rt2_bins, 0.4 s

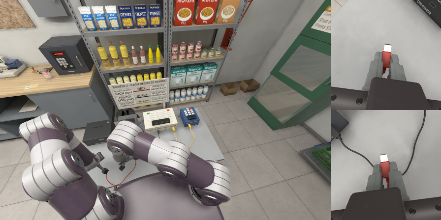R 360 96 101, 42 -26 -87, -54 -84 -1, 15. L 363 366 90, 40 27 -88, 55 -84 0, 15. Base. Camera 19 -14 880, 64 -14 -75, -22 -98 0

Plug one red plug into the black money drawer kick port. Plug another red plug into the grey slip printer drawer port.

0 154 173 126 128 127 184 255 155 129 125 127 129 70 255 128 128 128
